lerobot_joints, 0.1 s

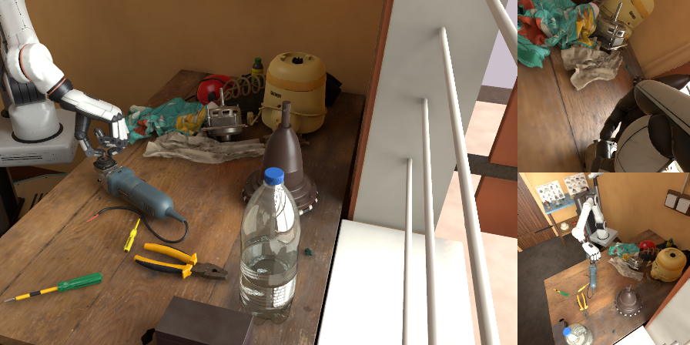R joints 69 8 100 23 66 -122, 377 -486 825, 5 -28 -96, 98 19 0, 0, tips 24 55 156, 26 78 157, 9 62 105, -14 57 94, -30 56 85. Torso joints 239. Base. Camera 590 -1586 1511, 14 81 -56, 99 -15 3
{"j1.pos": 68.9, "j2.pos": 8.1, "j3.pos": 100.1, "j4.pos": 23.4, "j5.pos": 66.0, "j6.pos": -122.3, "grip.pos": 0, "thumb_x.pos": 24.2, "thumb_y.pos": 54.7, "thumb_z.pos": 155.7, "index_x.pos": 26.0, "index_y.pos": 78.1, "index_z.pos": 157.3, "middle_x.pos": 9.3, "middle_y.pos": 61.6, "middle_z.pos": 104.9, "ring_x.pos": -14.2, "ring_y.pos": 57.0, "ring_z.pos": 94.1, "little_x.pos": -30.2, "little_y.pos": 55.6, "little_z.pos": 84.6, "t1.pos": 238.5, "forward.pos": 0.0, "left.pos": 0.0, "turn_left.pos": 0.0}

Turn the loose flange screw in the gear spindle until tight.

{"j1.pos": 67.6, "j2.pos": 6.0, "j3.pos": 102.6, "j4.pos": 23.5, "j5.pos": 59.5, "j6.pos": -112.9, "grip.pos": 0, "thumb_x.pos": 24.2, "thumb_y.pos": 55.1, "thumb_z.pos": 154.2, "index_x.pos": 26.4, "index_y.pos": 74.5, "index_z.pos": 157.0, "middle_x.pos": 8.7, "middle_y.pos": 61.5, "middle_z.pos": 104.7, "ring_x.pos": -14.3, "ring_y.pos": 57.3, "ring_z.pos": 94.3, "little_x.pos": -29.9, "little_y.pos": 55.5, "little_z.pos": 85.0, "t1.pos": 238.5, "forward.pos": 0.1, "left.pos": -0.2, "turn_left.pos": 0.0}
